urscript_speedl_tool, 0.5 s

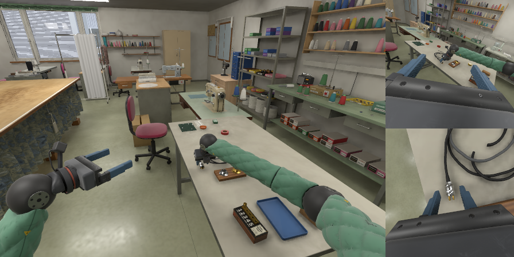R 57 629 910, -10 88 47, 98 0 21, 47. L -236 329 497, 60 7 80, 80 -3 -60, 110. Camera 672, 0 42 91, 100 0 0

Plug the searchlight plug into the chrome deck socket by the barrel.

speedl(in_tool([-0.012, 0.000, 0.047, -0.01, -0.01, 0.02]), a=5) # right
rq_move(147) # right
speedl(in_tool([0.000, -0.001, 0.001, 0.00, 0.00, 0.00]), a=5) # left
rq_move(0) # left
